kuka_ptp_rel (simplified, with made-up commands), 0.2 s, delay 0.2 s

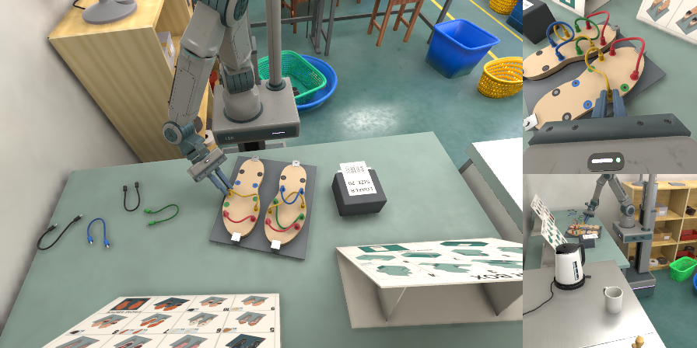R joints -12 28 -48 138 91 64 -150, 467 -60 855, 54 49 -68, 68 -74 0, 10. Torso joints 422. Camera 884 64 1516, -57 -2 -82, 8 99 -8

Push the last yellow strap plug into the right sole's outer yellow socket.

PTP_REL {A1 0.46, A2 1.03, A3 0.56, A4 -0.01, A5 0.88, A6 0.36, A7 -0.90}
GRIP(0.0)
